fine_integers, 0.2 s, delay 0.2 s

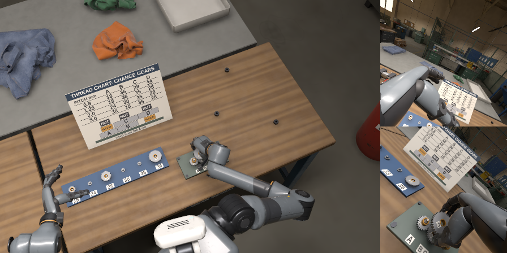R 395 -410 950, 3 -1 -100, 98 -20 3, 52, tips 16 9 124, 26 78 125, 6 77 124, -13 42 57. L 486 83 1364, 15 -88 -45, -99 -15 -4, 96, tips 17 13 122, 29 -106 123, 6 -107 125, -18 -107 121. Base. Camera -73 108 2581, 32 -32 -89, -69 -72 0
39502,-41014,95002,24144,19671,175,5185,1649,914,12376,2634,7765,12478,560,7732,12429,-1349,4212,5674,48567,8349,136369,16721,-14818,10688,9600,1685,1262,12196,2906,-10595,12350,560,-10687,12460,-1799,-10704,12098,0,0,0

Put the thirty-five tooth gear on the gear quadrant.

38563,-41887,94720,24684,19519,-25,3722,1784,2620,12262,2534,6963,12378,560,6924,12235,-1329,4140,5754,48594,8354,136358,16727,-14817,10684,9600,1683,1261,12196,2905,-10594,12350,560,-10686,12460,-1800,-10704,12098,0,-1,-2
